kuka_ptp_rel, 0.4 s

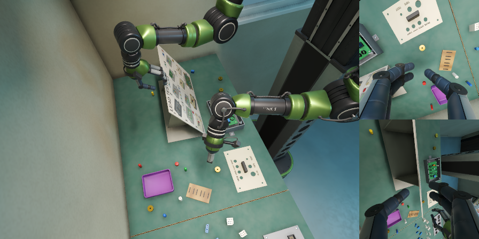R joints -4 18 92 -3 -101 -165, 516 -179 303, -49 10 -86, -85 18 50, 39, tips 0 -29 145, 12 28 147, -12 28 147. L joints -26 -8 101 -38 -82 -104, 419 129 168, -1 -1 -100, 67 74 -1, 20, tips 0 19 145, 12 -18 146, -12 -18 147. Torso joints 832. Base. Camera 592 390 926, -12 -51 -85, -92 38 -9

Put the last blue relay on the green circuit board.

R: PTP_REL {A1 -0.08, A2 -0.07, A3 0.17, A4 -0.05, A5 -0.07, A6 0.06}
R: GRIP(39.4)
L: PTP_REL {A1 0.05, A2 -0.21, A3 0.19, A4 -0.03, A5 0.22, A6 -0.11}
L: GRIP(20.6)
